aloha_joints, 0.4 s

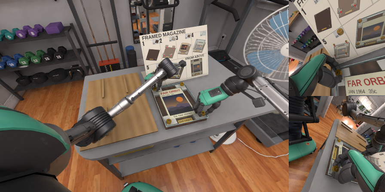R joints 64 21 -56 66 90 -89 -80, 518 -55 843, 0 -1 -100, -42 91 -1, 15, tips 14 31 124, 24 60 125, 6 62 125, -10 40 64, -21 39 58. L joints 44 15 -32 84 -6 -103 76, 592 209 843, 0 0 -100, -56 -83 0, 16, tips 16 -31 124, 23 -62 125, 6 -62 124, -10 -40 63, -21 -39 58. Torso joints 248. Base. Head 25 40. Camera 129 35 1301, 61 32 -73, 42 -90 -5
[0.776, 0.260, -0.560, 1.466, -0.110, -1.803, 1.327, 0.17, 0.016, -0.031, 0.124, 0.023, -0.062, 0.125, 0.006, -0.062, 0.124, -0.010, -0.040, 0.063, -0.021, -0.039, 0.058, 1.118, 0.372, -0.969, 1.157, 1.570, -1.551, -1.394, 0.15, 0.014, 0.031, 0.124, 0.024, 0.060, 0.125, 0.006, 0.062, 0.125, -0.010, 0.040, 0.064, -0.021, 0.039, 0.058, 0.248, 0.000, 0.000, 0.000, 0.440, 0.703]

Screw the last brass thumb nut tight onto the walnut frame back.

[0.662, 0.534, -0.530, 1.686, 0.330, -1.378, 0.681, 0.00, 0.016, -0.043, 0.121, 0.023, -0.054, 0.123, 0.006, -0.057, 0.123, -0.010, -0.040, 0.058, -0.020, -0.039, 0.055, 0.944, 0.614, -0.952, 1.633, 1.245, -1.126, -0.444, 0.00, 0.016, 0.049, 0.118, 0.022, 0.052, 0.122, 0.006, 0.055, 0.122, -0.010, 0.040, 0.060, -0.021, 0.039, 0.054, 0.249, 0.000, 0.000, 0.000, 0.439, 0.704]
